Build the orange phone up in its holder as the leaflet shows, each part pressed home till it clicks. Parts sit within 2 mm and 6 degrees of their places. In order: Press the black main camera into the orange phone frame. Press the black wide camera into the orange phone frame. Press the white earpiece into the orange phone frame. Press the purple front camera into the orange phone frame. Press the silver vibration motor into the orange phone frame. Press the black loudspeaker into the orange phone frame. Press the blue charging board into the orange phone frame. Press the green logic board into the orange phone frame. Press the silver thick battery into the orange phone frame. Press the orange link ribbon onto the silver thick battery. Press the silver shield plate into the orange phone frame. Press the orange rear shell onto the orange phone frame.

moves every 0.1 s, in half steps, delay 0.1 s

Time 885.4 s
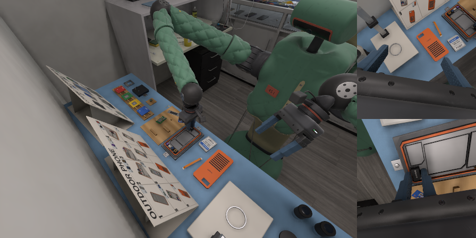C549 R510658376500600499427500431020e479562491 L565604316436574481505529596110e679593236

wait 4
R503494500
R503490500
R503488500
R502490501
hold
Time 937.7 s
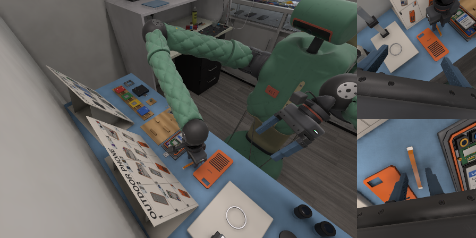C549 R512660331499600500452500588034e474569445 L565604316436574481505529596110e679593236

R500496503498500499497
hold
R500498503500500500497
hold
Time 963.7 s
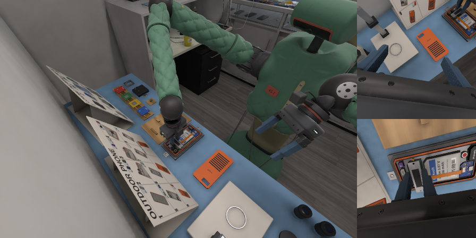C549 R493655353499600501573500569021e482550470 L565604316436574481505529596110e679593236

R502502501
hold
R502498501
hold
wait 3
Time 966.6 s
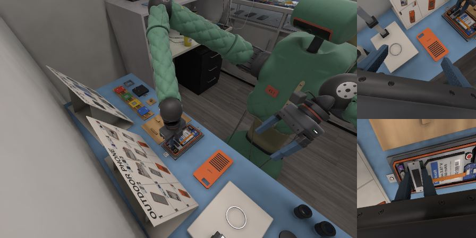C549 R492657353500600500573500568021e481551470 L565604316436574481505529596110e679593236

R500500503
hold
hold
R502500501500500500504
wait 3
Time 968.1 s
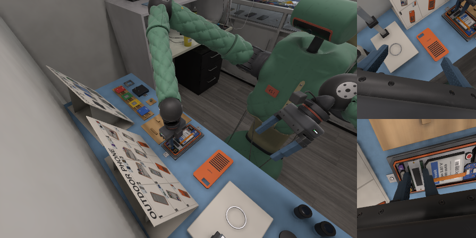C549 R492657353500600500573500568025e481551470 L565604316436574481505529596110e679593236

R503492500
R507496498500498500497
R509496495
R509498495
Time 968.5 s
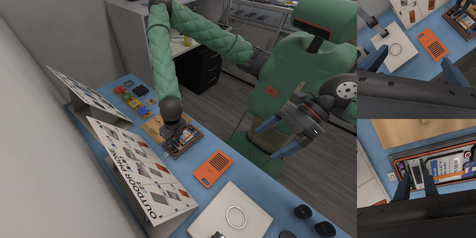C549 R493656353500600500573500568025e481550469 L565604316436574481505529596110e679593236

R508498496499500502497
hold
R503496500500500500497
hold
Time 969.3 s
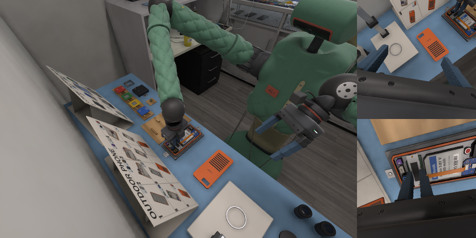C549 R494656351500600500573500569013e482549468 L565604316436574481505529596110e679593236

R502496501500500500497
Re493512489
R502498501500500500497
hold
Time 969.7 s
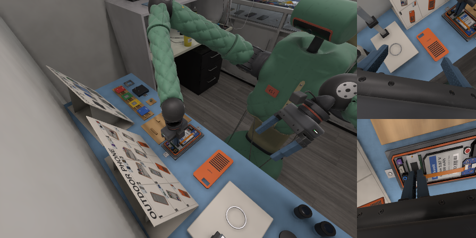C549 R494656351500600500573500569005e481550468 L565604316436574481505529596110e679593236

R500502503
hold
R500502500
R500502500
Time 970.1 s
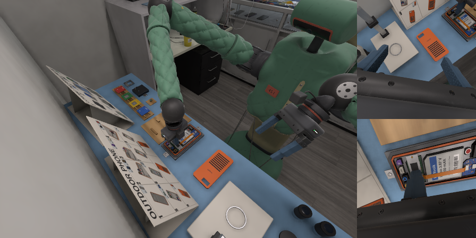C549 R494657352500600500573500569000e481550468 L565604316436574481505529596110e679593236

R500502500
R500502503
R502502501
hold
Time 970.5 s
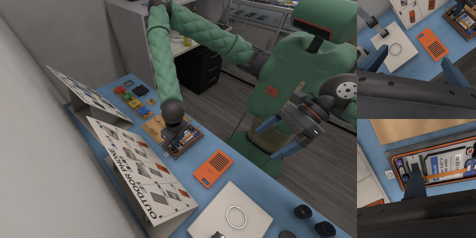C549 R494657351500600500573500569000e481550467 L565604316436574481505529596110e679593236

R502500501
R500500503
R500502503
hold
R500504503
hold
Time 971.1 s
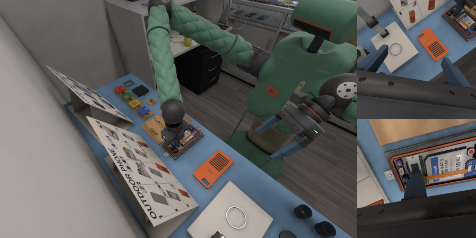C549 R494658351500600500573500569000e481551467 L565604316436574481505529596110e679593236

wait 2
R500502503
R500496503
R503490503
R503484503500496500500
R507480501500492500506
R511480499499484502500
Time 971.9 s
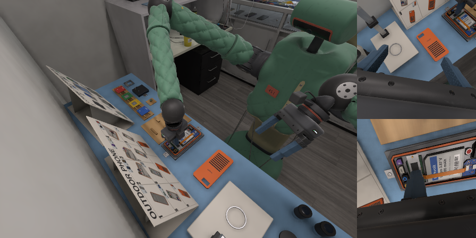C549 R494656351500600501572500570000e481550468 L565604316436574481505529596110e679593236

R514480496499474502515
R518482494500466500500e493512487
R522486492500462500512e491516482
R526490490500460500500e492514478
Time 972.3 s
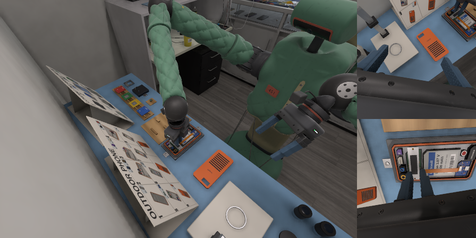C549 R497653350499600500557500582025e481550468 L565604316436574481505529596110e679593236

R527490489500460500512e493510477
R529490487500460500500e495510475
R530492488500460500511e495512475
R530496488500460500500e493514474
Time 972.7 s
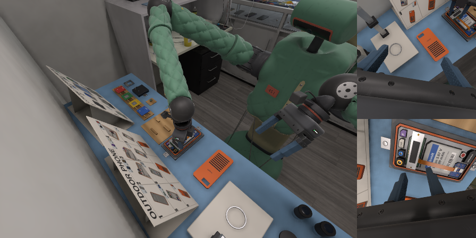C549 R503651348499600500530500595049e481551465 L565604316436574481505529596110e679593236

R530496488500460500512e492512475
R530498488500462500500e493512471
R533498488500460500512e493514471
R532500490500462500500
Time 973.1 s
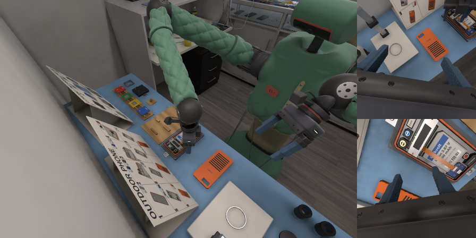C549 R509651345499600500502500600072e480552461 L565604316436574481505529596110e679593236

R532502490500460500512
R530502491500460500500
R530502491498460499512
R528502492498460499500e491520477
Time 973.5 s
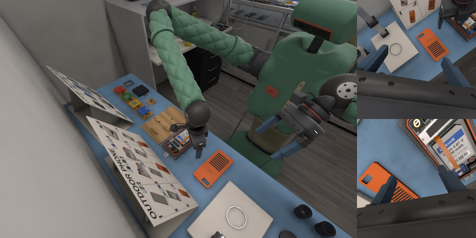C549 R515652343499600500473500596096e480553457 L565604316436574481505529596110e679593236

R522502492500462500500e491522477
R518504494500462500500e491522477
R517504495500462500500e492518481
R513504497500466500500e493518484
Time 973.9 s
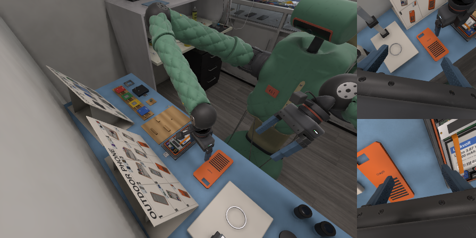C549 R520653341499600500447500585098e479556453 L565604316436574481505529596110e679593236

R510506500500472500500
R504504501500482500500
R502502501500492500500
hold
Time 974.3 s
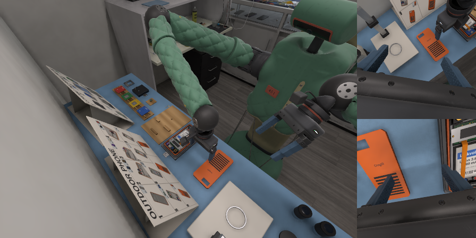C549 R521654341499600500433500574098e478557452 L565604316436574481505529596110e679593236

hold
hold
B500504500
B500515500
B500528500
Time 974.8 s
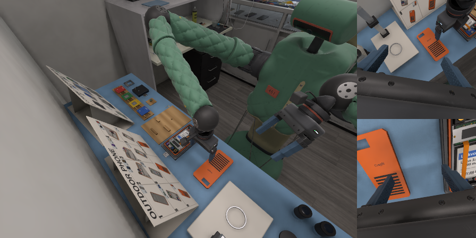C549 R522655340500600500433500574098e478557451 L565604315436574481505529596110e680593236

B500538500
B500541500
B500534500
B500521500
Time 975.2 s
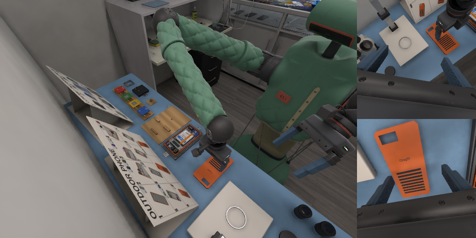C549 R532655328499600500433499574098e487557440 L576604302436574481505528596110e689593225

hold
hold
hold
hold
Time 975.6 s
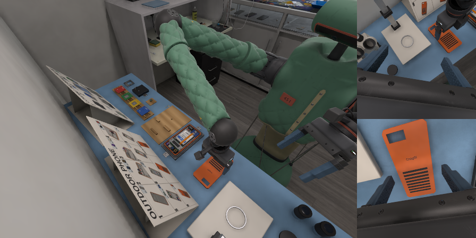C549 R533655327500600499433500574098e490558437 L576604302436574481505529596110e690592221

hold
hold
hold
hold
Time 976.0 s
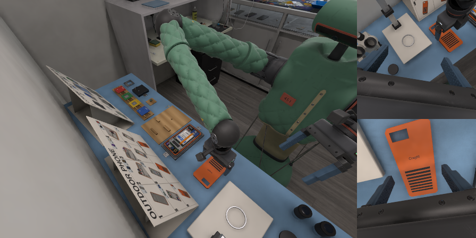C549 R534655325499600500433500574098e491557436 L578604300436574481505529596110e692593221

hold
hold
R502500501
R502502501
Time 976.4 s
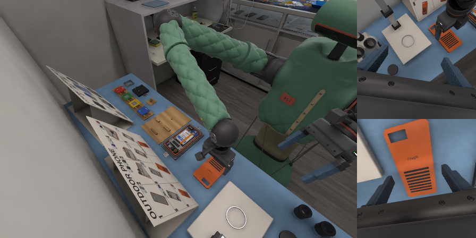C549 R534655326499600500433500574098e491557436 L577604301436574481505529596110e692593221

R502508501
R500512503
R500514503
R500514500
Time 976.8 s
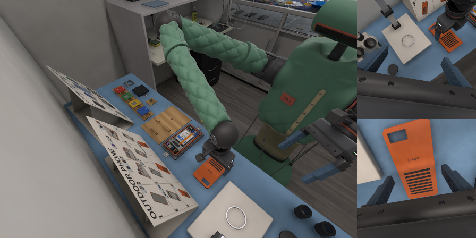C549 R534657326499600500433500574098e490558435 L577604301436574481505529596110e692593221

R500516500
R499516502
R500514503
R500514503
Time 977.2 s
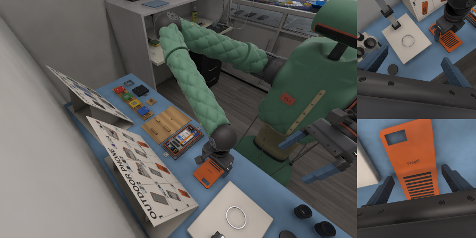C549 R534661325499600500433500574098e490559434 L577604300436574481505529596110e692593221

R500510503
R500506503
hold
hold
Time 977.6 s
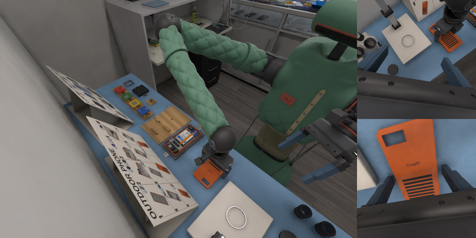C549 R534663325499600500433500574098e490560433 L577604301436574481505529596110e692593221

hold
R500498503500500500493
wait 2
R500498503500500500493
hold
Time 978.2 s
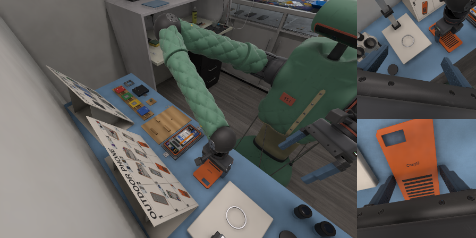C549 R534663325499600500433500574084e490560433 L577604301436574481505529596110e692593221

R500496503500500500493
hold
R502498501500500500493
R502498501500500500504
hold
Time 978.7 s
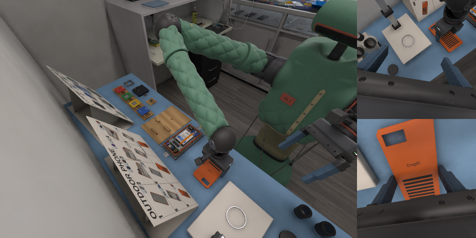C549 R534663325499600500433499574083e490560433 L577604301436574481505529596110e692593221

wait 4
R500496503
R500492503e494510501
R501486506e496510502
R501482506
R498476506
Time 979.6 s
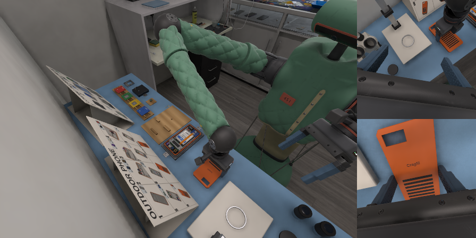C549 R534662326499600500433499574083e490561434 L577604301436574481505529596110e692593221

R495474506
R492472509
R489472514
R484472523
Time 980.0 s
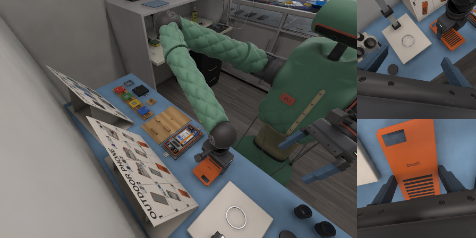C549 R533657326499600500433499574083e490558436 L577604301436574481505529596110e692593221

R480474530
R477480535e491512539
R474484535
R468488536
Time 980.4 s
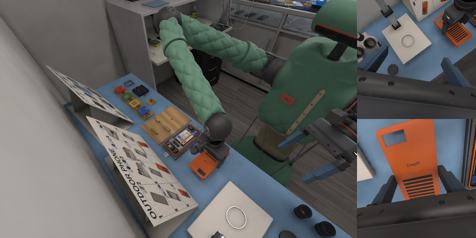C549 R529653332499600500433500574083e490558444 L577604301436574481505529596110e692593221

R465490536
R466490539
R467490540500498500500e495520545
R467492540e493524543
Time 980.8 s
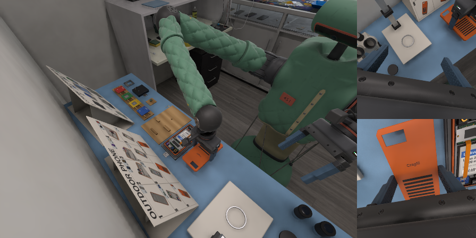C549 R522651339500600500433500574083e490559455 L577604301436574481505529596110e692593221

R467496540
R467496537
R469498534e506498531
R469498534e511484527
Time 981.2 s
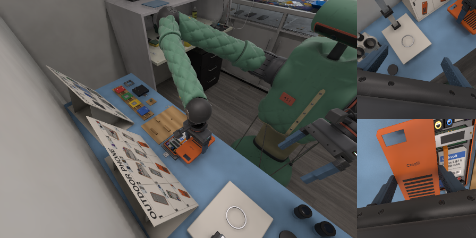C549 R515650347500600500432500573083e489562465 L577604301436574481505529596110e692593221

R471498536e510490529
R472500534e503506528
R473502533e499516527
R476504529
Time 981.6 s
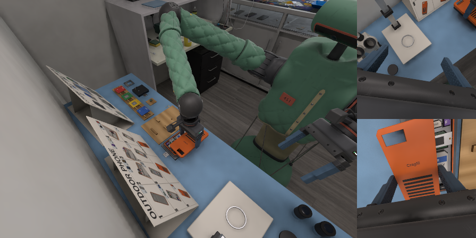C549 R508651354500600500432500573083e491561473 L577604301436574481505529596110e692593221

R481506526
R484508523
R488510518
R490510512
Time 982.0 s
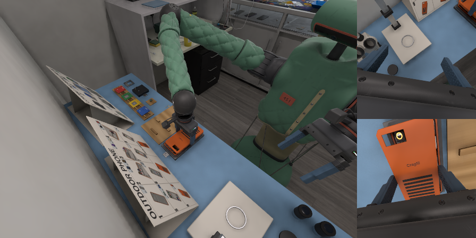C549 R503653359500600500432500573083e492563479 L577604301436574481505529596110e692593221

R494510508e499496492
R497506503e503484487
R502502501e504480485
Re501488486
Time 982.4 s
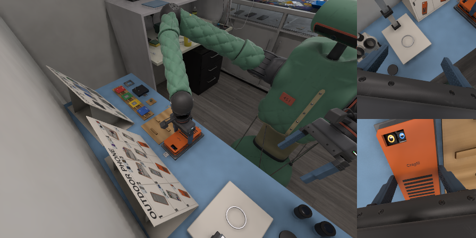C549 R502655361500600500432500573083e492563480 L577604301436574481505529596110e692593221

hold
hold
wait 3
R503496500
hold
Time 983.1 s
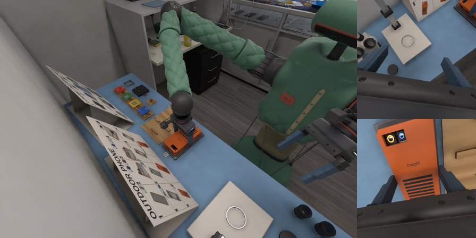C549 R502655361500600500432500573083e493561480 L577604301436574481505529596110e692593221

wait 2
R502498501
hold
R502500501
R502500501
R502502501
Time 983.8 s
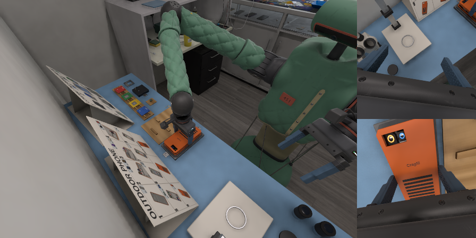C549 R502656361500600500432500573083e493561480 L577604301436574481505529596110e692593221

R502502501
R503502500
R503502500
hold
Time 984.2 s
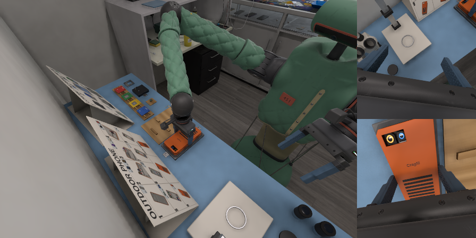C549 R502657361500600500432500573083e493561479 L577604301436574481505529596110e692593221

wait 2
R500498500
R500500500497498500500
R500502500
R500500503
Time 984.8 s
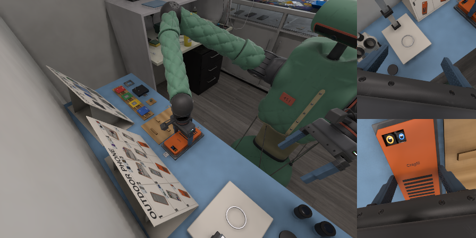C549 R502657361500600500432500573083e492561479 L577604301436574481505529596110e692593221

hold
R502498501
R502500501
hold
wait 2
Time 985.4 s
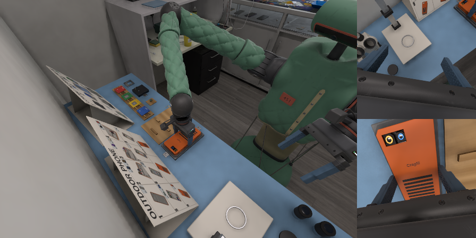C549 R501658361500600499432501573083e492562480 L577604301436574481505529596110e692593221

hold
R502500501
R502502501
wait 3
R502502501
hold
R500504503
hold
hold
